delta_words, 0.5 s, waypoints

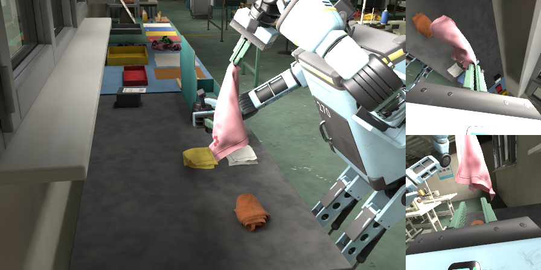R 63 480 1193, 30 -15 -94, -95 0 -30, 34. L 93 248 1092, -41 87 29, -73 -50 46, 3. Base. Camera 710, 1 40 92, 100 -2 0

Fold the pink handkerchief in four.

R right 8 up 6 near 41 tipnear 2 ccw 2 tipright 1 L up 1 close 3 B500500500
